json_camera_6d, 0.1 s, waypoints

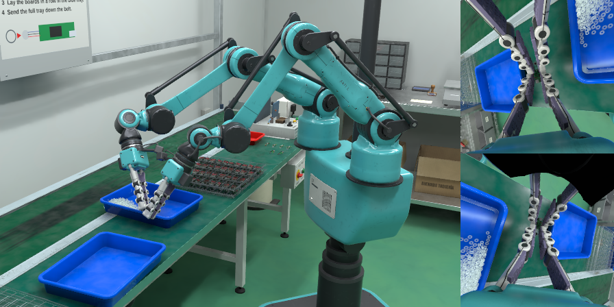R -252 145 1547, 24 94 -24, -34 -15 -93, 8. L -227 167 1531, -55 84 7, 34 15 93, 14. Camera 726, 2 -95 -31
{"right": {"position": [-0.252, 0.145, 1.547], "rotation": [0.911, -0.300, -0.283, -0.338, -0.152, -0.929], "gripper": 0.008}, "left": {"position": [-0.227, 0.167, 1.531], "rotation": [-0.765, -0.530, 0.367, 0.343, 0.146, 0.928], "gripper": 0.014}}

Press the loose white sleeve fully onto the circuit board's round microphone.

{"right": {"position": [-0.253, 0.147, 1.547], "rotation": [0.912, -0.295, -0.286, -0.339, -0.150, -0.929], "gripper": 0.007}, "left": {"position": [-0.226, 0.164, 1.531], "rotation": [-0.765, -0.532, 0.363, 0.339, 0.147, 0.929], "gripper": 0.008}}
